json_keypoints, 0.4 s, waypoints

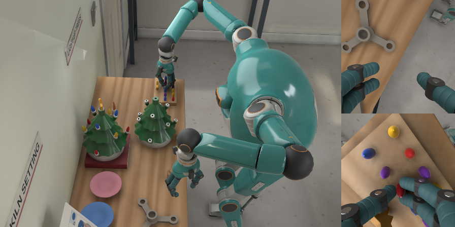R 406 -259 38, 0 -1 -100, -82 58 0, 2, tips 0 -10 146, 12 10 147, -12 8 147. L 328 452 200, 0 0 -100, -91 -42 0, 48, tips 0 33 146, 12 -32 147, -12 -32 147. Base. Camera 402 1207 1282, -2 -71 -70, -100 -2 4
{"right": {"points": [406.2, -258.6, 158.4, 414.9, -265.8, 38.4, 396.6, -252.9, 38.4], "thumb": [0.0, -10.4, 145.9], "index": [11.5, 9.9, 146.6], "middle": [-11.5, 8.3, 146.9]}, "left": {"points": [328.5, 452.2, 320.2, 297.6, 438.1, 200.2, 359.1, 466.2, 200.1], "thumb": [0.0, 32.9, 145.8], "index": [11.5, -31.8, 146.7], "middle": [-11.5, -31.7, 146.7]}, "base": [0.0, 0.0, 0.000]}

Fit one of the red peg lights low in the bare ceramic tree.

{"right": {"points": [404.9, -257.6, 186.3, 413.6, -263.2, 66.3, 397.6, -251.2, 66.2], "thumb": [0.0, -8.8, 145.0], "index": [11.5, 8.6, 145.8], "middle": [-11.5, 6.6, 147.0]}, "left": {"points": [328.6, 451.9, 320.1, 297.7, 437.8, 200.2, 359.2, 465.9, 200.1], "thumb": [0.0, 33.1, 145.8], "index": [11.5, -31.9, 146.6], "middle": [-11.5, -31.8, 146.7]}}
